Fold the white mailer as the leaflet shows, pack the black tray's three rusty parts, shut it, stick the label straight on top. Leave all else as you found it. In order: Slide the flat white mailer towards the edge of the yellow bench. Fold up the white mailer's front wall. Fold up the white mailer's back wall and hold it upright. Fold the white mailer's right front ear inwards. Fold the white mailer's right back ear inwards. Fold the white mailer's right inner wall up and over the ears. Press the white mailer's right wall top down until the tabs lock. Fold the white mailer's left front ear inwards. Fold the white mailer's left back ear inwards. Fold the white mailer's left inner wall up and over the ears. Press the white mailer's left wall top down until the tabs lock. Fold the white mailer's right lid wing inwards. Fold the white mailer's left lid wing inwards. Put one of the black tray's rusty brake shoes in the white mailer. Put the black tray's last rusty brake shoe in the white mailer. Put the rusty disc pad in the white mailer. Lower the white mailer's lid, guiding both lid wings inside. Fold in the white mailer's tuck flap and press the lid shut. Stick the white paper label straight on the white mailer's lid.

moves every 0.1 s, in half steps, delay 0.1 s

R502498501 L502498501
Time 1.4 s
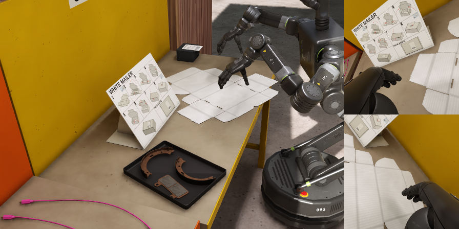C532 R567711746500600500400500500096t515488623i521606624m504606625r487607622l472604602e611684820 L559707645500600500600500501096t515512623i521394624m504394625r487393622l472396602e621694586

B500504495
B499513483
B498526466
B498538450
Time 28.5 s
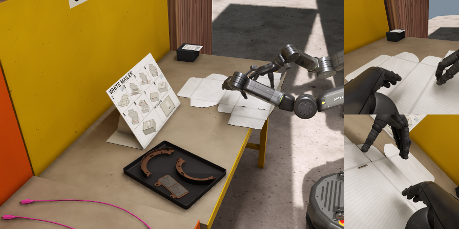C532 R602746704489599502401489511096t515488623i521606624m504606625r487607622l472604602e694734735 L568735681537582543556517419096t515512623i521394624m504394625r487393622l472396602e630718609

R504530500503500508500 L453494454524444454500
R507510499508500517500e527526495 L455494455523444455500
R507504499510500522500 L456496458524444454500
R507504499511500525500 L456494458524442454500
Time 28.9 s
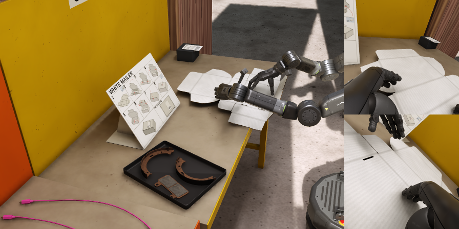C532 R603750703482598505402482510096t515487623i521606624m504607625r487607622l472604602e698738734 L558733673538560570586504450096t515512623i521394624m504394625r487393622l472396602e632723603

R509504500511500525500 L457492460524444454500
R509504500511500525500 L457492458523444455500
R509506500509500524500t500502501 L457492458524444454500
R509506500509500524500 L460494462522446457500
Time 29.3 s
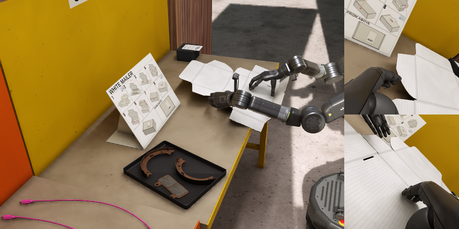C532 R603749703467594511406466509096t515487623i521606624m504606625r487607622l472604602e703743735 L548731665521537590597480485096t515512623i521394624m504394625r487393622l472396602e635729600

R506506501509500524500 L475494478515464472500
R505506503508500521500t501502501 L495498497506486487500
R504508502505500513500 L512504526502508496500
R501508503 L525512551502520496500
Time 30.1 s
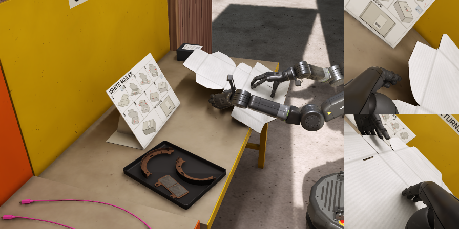C532 R604749703454587516412452506096t515487623i521606624m504607625r487607622l472604602e710747734 L550733674523525594591461488096t515512623i521394624m504394625r487393622l472396602e636729604

L521498540
Rt502504501 L508498517500502500500
L502498501
L502498501
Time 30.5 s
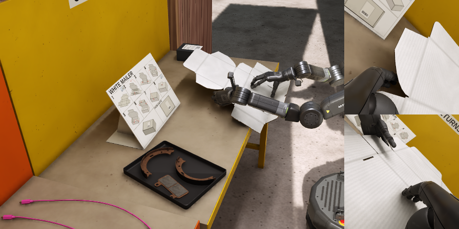C532 R604749703454587516412452506096t515487623i521606624m504607626r487607622l472604602e710747734 L553733681528524593590460483096t515512623i521394624m504394625r487393622l472396602e636728608

hold
Rt501505502m500499500
hold
hold
R496510505496502489500 L505498498506504505500t500494501i500505501m500505500r500505500l500503502
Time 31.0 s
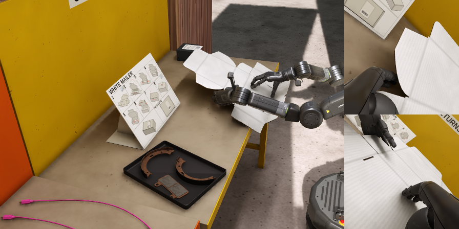C532 R604749703454587516412452506096t515487623i521606624m504607625r487607622l472604602e710747734 L554733680528524593590460483096t515512623i521394624m504394625r487393622l472396602e636728608

R492512507490502478500t502505501 L511498494516508509500
R490514508487500470500m500498500 L513500491519510511500t500496501i500503501m499500500r500504500l500503502
R490514508486500467500t502505501 L515500491520510514500t500491502i500504501m500501500
R490516507486500467500 L515498491520510514500t500485503i500509502m500503500r500501500
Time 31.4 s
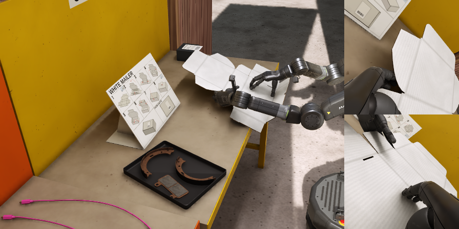C532 R604749703465593511407464509096t515487622i521606624m504607625r487607622l472604602e705744734 L555733679531518593591467476095t515507624i521398625m504397625r488398622l472399604e637730608

R492518507485502467500t501507502m500498501 L515496491520510514500t500478503i500514503m500506501r500504500l500503502
R495520506485502465500 L515496491518512513500t500482501i500512502m500505501r500504500
R496520505487502466500t502508502m500498502 L518494490517512515500t500515497i501497499m500499500r500499500l500499500
R498518504491500476500t502507502m499498502 L529484489515518525500i501494498
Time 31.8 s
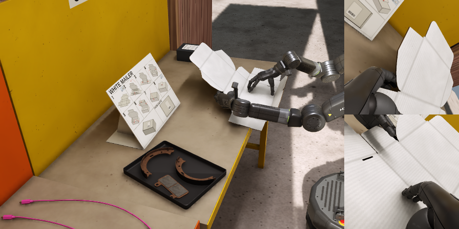C532 R602751703486599502402486511096t515487622i521606624m505607624r487607622l472604602e697739733 L558733677537509593591478466067t515486627i520405627m504402626r488402622l472403606e639732608

Rt502506501 L541474483513524534500i502493498
Rt501504501m500497502 L551472480507522543500
L557484482499512541500
Rm501495502 L555516486494488517500i503501501e562574465
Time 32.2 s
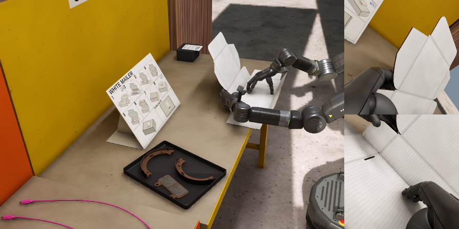C532 R602751704494600499401494511096t516489623i521606624m503608625r487607622l472604602e694737732 L565730674547510588588500453093t515506625i519397624m504400626r488399622l472400604e640734606

L550542492493462490500i504503501e591592441
L545558507489446482500i503504502e602588437
Rm501496502 L536554521482440492500i500505502l501501500
Rm501496501 L524544524476454513500i499506502
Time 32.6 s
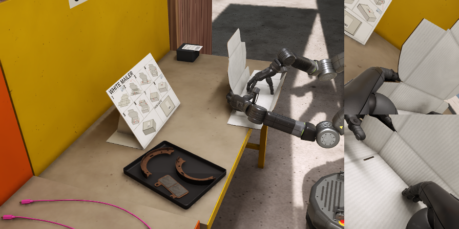C532 R602751703496600499401496511096t515488622i521606624m504607626r487607622l472604602e693736732 L573736672529517594596500471095t515506624i524395624m504399625r488399622l472399604e655749597

Rm501496501 L515544520472480533500i497508502
L504544515474504547500i497508502l499499500
L501542507479518554500i496510502
L505546504485526557500i496512503
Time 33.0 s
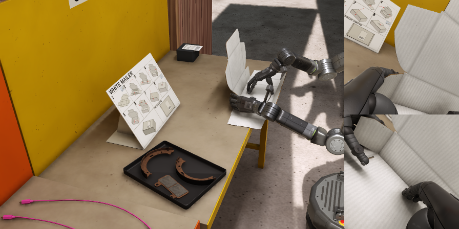C532 R602751704496600499401496511096t515488622i521606624m504606626r487607622l472604602e693736732 L575743675505535594598518489095t515506624i524393624m504399625r488399622l472400604e663755594

Rm501497500 L507550503490528555500i496514503
L508544506496524542500i498516504
Rt503504501 L509540509496514522500t490502499i499517504
Lt482505499i500519505
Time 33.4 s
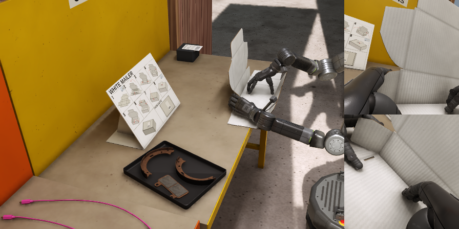C532 R602751703496600499401496511096t514488623i521606624m504606625r487607622l472604602e693736732 L574747674504540591582550474092t530503625i520392623m504399625r488399622l472399604e661753592

Lt480507499i501520505
Lt478507499i502521505
Lt475508498i502522505
Rm501498501 Lt473509497i502522504
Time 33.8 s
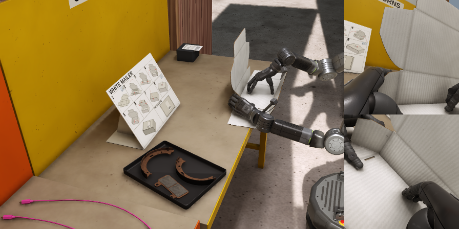C532 R603751703497600499401497511096t514489623i521606624m504606625r487607622l472604602e693736732 L574747673504539592581553474091t531502625i519394624m504399625r488399622l472399604e661753593

Rt504503501 Lt472509496i502522504
Lt470510495i502521503
Rt504503500
Rm500498500 Lt469511494
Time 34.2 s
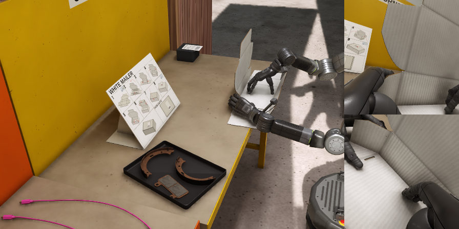C532 R603751703496600499401497511096t515489623i521606624m505606626r487607622l472604602e693736732 L575747673504539592581553474088t529503625i521401626m504399625r488399622l472399604e661753593

Lt467511494i501516502
Rt505503501 Lt467512493i501515502
Rt505504501 Lt463512492
Lt465513492i501514502
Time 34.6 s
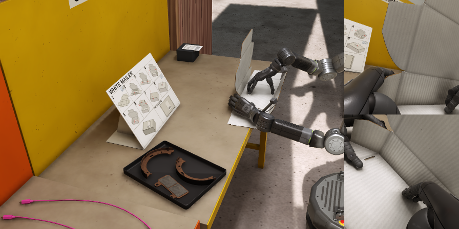C532 R603751703497600499401497511096t515488622i521606624m505606625r487607622l472604602e693736732 L575747674505539592582551474088t527504625i521403626m504399625r488399622l472399604e661753592

Lt465513492i501513503
Lt464514491
Rm499498501 Li501512502
Lt464515490i502513502
Lt463516490i502512502
Rt505504501 Lt463516489i502511502
Lt463517489i502510502
Rt506504501 Lt461517488
Lt463518488
Li502509502
Lt463519488
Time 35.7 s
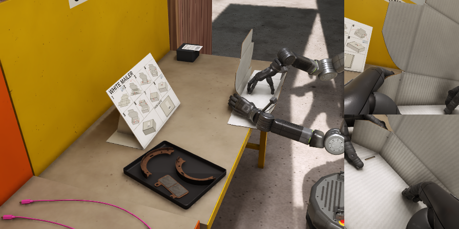C532 R603751703497600499401497510096t515489622i521606624m504606625r487607622l472604602e693736732 L575747674505539592582551474089t526504625i521402626m504399625r488399622l472399604e661753592

Li502509501
Lt463519487i502508501
hold
Rm499499500
Lt463518488i503506502
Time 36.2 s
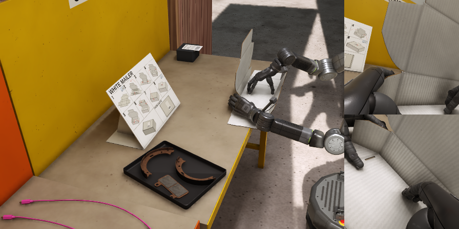C532 R603751703497600499401497510096t515489622i521606624m504606625r487607622l472604602e693736732 L575747674505539592582550474088t526504625i521403626m504399625r488399622l472399604e660753592

Lt464518488i503505501
Lt464517489
Rt506504501 Lt464516489i502505501
Lt464515489
Lt464514490
Lt461513489i502505501
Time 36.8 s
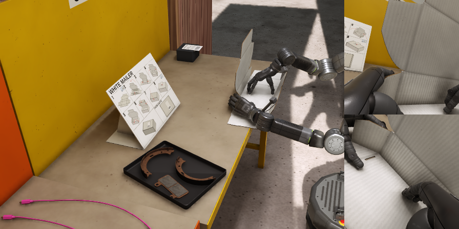C532 R603751703497600499401497510096t515489622i521606624m504606625r487607622l472604602e693736732 L575747674506539592582550473088t527503625i521401625m504399625r488399622l472399604e660753592

Rt507503501 Lt462512490
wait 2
Lt464512491i502505502
Rt506504501
Lt465512491
hold
Lt466512492
hold
Rm500499501 Lt466512492i502508502
Rt505503501 Lt467512492
hold
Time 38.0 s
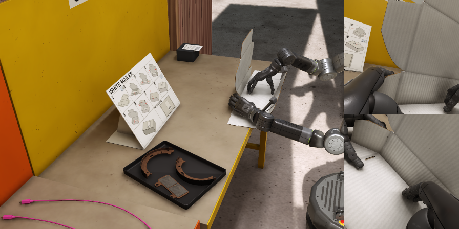C532 R603751703497600499401497510096t515489622i521606624m504606626r487607622l472604602e693736732 L575747674506540592582550473089t527503625i521399625m504399625r488399622l472399604e660753592

Rt505504501 Lt468513492i501508501
R500498504t501514503i500495501m500495500r500495500l500497502e500494509
R501462507t500519502i500490501m500490499r500489500l500492504e490474522 L506544511i501508501
R508422517499502506500t499518502i500488501m500489500r500488500l500491504e490468531
R524396533497502516500t499511500i500488500m500489500r500488500l501492504 L508544510t468513493
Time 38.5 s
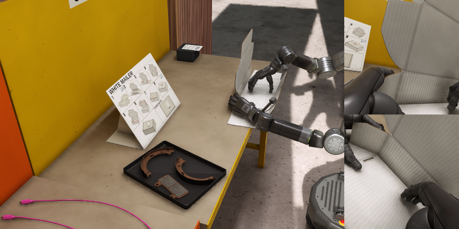C532 R603746704497600499401497511079t516503625i521597626m504598625r488598622l472598605e693734734 L575747674507540592582550472088t529503625i521401625m504399625r488399622l472399604e660753592

R543400555496502527500t500508500i500489500m500488500r500488500l501494503 Lt468513493i501505502
R561408574496502538500t500500499i500489500m500488500r500488500l500491502 Lt469513493
R580432581493502543500t500501500i500496500m500495500r500495500l500491501 Lt470514493
R603466578489502539500t500502500i500496500m500495500r500496500l500497500 Lt471514494
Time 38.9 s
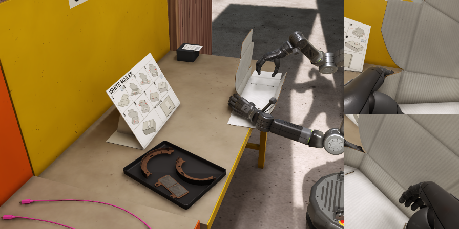C532 R612726715475597497404476513058t515511624i521583626m504584625r488583622l473587610e699732744 L575747674506540591582551472088t530502625i522399625m504399625r488399622l472399604e660752592

R613500570485502533500t501514499i500494499m500497499l500497499 Li500507502
R616524564483500527500t499500500i500499500m500498500l500501500
R593550556480500524500t500498500i500501500m500499500l500498500 Lt471514494
R544588549479498517500
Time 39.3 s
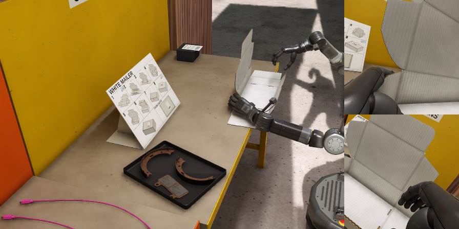C532 R634726728454588488412456517049t515516624i521580625m504581625r488581622l473585610e731741755 L575747674506540591581551472089t530502625i522398625m504399625r488399622l472399604e660752592

R492600541472498507500 Li500509502
R460568534461500493500
R445522528456502486500 Lt471514493i500509501
R438492515455502488500 Li500509501
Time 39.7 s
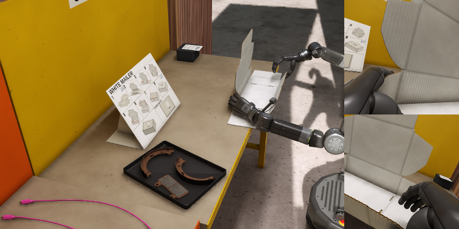C532 R633740735452582469413458526052t515513624i521581625m504580625r488581622l473582609e749744753 L575747674506540591581551472088t530502625i521399626m504399625r488399622l472399604e660752592

R432486500458502492500
R435490479458498492500 Lt469514493
R443496456460494491500 Lt474514494i500506501
R457502441469494490500 Lt475514495
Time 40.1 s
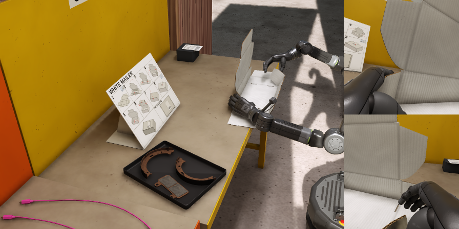C532 R621738733457572445410474536052t513513624i521581625m504580625r488581622l473582609e735744752 L575747674507540591581551472087t530503625i521401625m504399625r488399622l472399604e660752592

R467506456477496492500t503500500 Lt476514495
R478506514484496492500 Li501505502
R485508570484494491500 Lt478515495
R489506601485494489500t502500501
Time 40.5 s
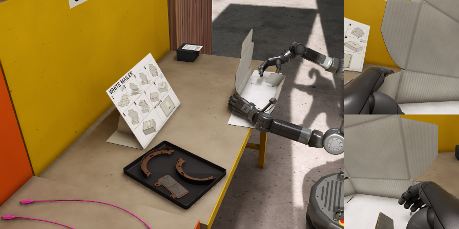C532 R615738729464565433408485535052t515514624i521581625m504580625r488581622l473582609e727744749 L575748674507541591581551471088t531502625i521400625m504399625r488399622l472399604e660752592

R491504601485492489500t500500501 Lt478515495i500506502
R490504599487492490500t499500500 Lt478515495
R483504595489492491500
R470504590491492491500
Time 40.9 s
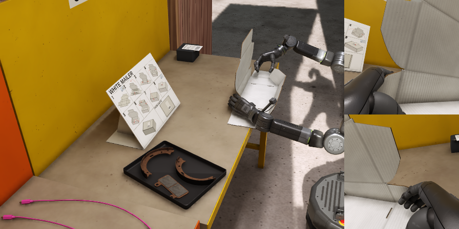C532 R614739748473560425405495531052t516514625i521581625m504580625r488581622l473582609e722737755 L574748674506541591581551472089t532503624i521398625m504399625r488399622l472399604e660752592

R459504576494490495500 Lt476515495i500508501
R449504554497490497500 Lt478515495
R443504538499490497500 Lt480515495
R446504513501490498500 Lt483515495
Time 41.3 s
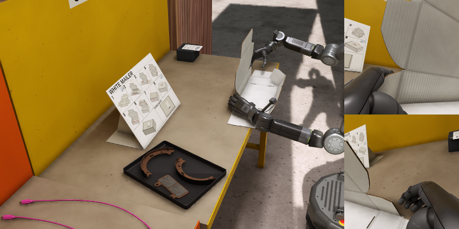C532 R606739762480557420403499524052t515513624i521581625m504580625r488581622l473582609e707726757 L574748674506541591581551472087t532503624i521401626m504399625r488399622l472399604e660752592

R457506469500488500500 Lt478515495i499505501
R477510441502488501500 Lt481515495
R506508448501490498500 Li499504501
R532506469501492498500
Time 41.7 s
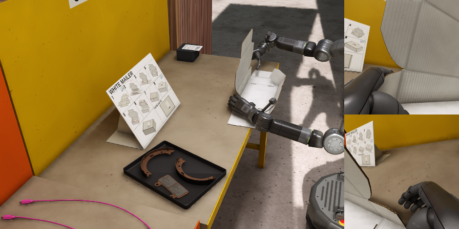C532 R599740755487557419401499515052t515513624i521581625m504580625r488581622l473582609e695717753 L574748674506541591581552471087t533502624i521402625m504399625r488399622l472399604e660752592

R543504478500494500500 Li500503501
R540504470
R531504457
R520504443498502499500i500499500
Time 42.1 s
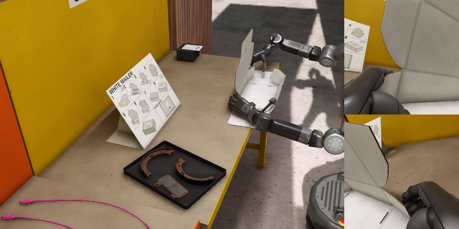C532 R607741750490558419401499512052t515513624i521581625m504580625r488581622l473582609e703726753 L574748674506541591581552472088t533502624i521400625m504399625r488399622l472399604e660752592

R507504437498508499500
R495506434500516500500
R484508429500520500500 Li500503501
R478508424499520502500i502499501
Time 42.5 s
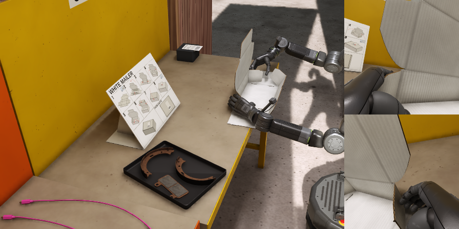C532 R608741739482558420402499521051t515513624i519580625m504580625r488581622l473582609e711735751 L574748674506541591581551471088t533503624i520400625m504399625r488399622l472399604e660752592

R475508425501522503500i502501501 Li501504501
R475508429502524505500
R476504436501526507500i502502500
R479504444499522506500i500501500
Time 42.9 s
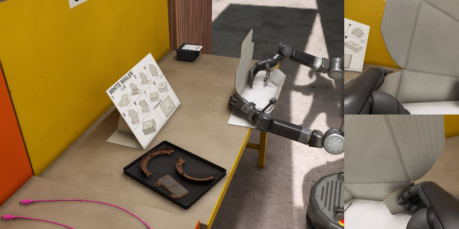C532 R603743725468558425407496537050t515513624i521579626m504579625r488581622l473582609e714742746 L574748674506541591581552471088t533502624i521400625m504399625r488399622l472399604e660752592

R486502467
Rm500502501 Lt480516496
hold
Rm501502500
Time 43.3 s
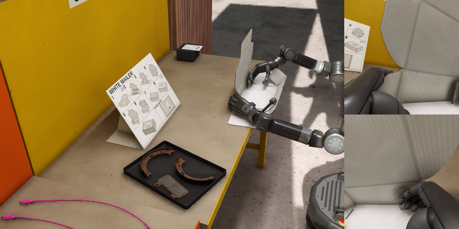C532 R601742719462558428410495543052t515514624i521580626m504580626r488581622l473582609e714745741 L575748674506541591581552472088t533502624i521400625m504399625r488399622l472399604e660752592

R497508501501500503500t500499500i500501500m501503500r500501500l500502500 Lt481517495
R507496536509496500500t500493500i500507499m501509499r500507500l500507500 Lt478516495
R521480580521490497500m501510499 Lt481517495
R532474616527486499500i500505500m500510499 Lt478517495
